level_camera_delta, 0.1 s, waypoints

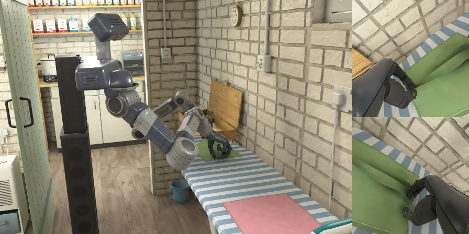R 177 587 1450, 1 100 2, 98 -2 22, 28, tips 16 30 123, 23 71 125, 6 77 124, -10 41 59, -21 40 54. L 138 558 1644, 4 99 -13, -98 1 -22, 0, tips 14 -33 123, 18 -46 124, 6 -49 122, -10 -43 56, -22 -42 51. Base. Camera 651, -1 26 96, 100 3 0

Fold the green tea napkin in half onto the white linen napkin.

R499502500500500500503t500496501i500499500m500500500r500500502l500501502 L500500500t503483494i502510496m499502499r500500500l501500500 B500500500
